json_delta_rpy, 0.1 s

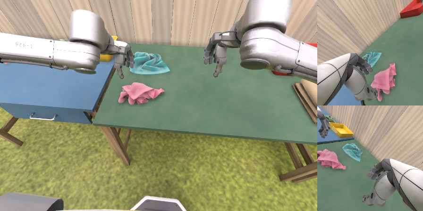R 580 -136 303, 0 0 -100, 98 20 0, 56, tips 13 15 134, 25 87 135, 7 87 135, -11 87 132. L 597 185 250, 2 -1 -100, -98 19 -2, 55, tips 13 -15 134, 25 -86 135, 6 -87 135, -11 -87 131. Base. Head 6 52. Camera 131 7 630, 62 6 -79, 10 -100 0

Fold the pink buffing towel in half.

{"left": {"position": {"x": -1.4, "y": 0.7, "z": -6.0}, "rotation": {"roll": -0.5, "pitch": -2.3, "yaw": -0.2}, "grip": 0.39, "thumb": {"thumb_x": 0.6, "thumb_y": -2.6, "thumb_z": 0.0}, "middle": {"middle_x": 0.0, "middle_y": 1.5, "middle_z": 0.0}}}
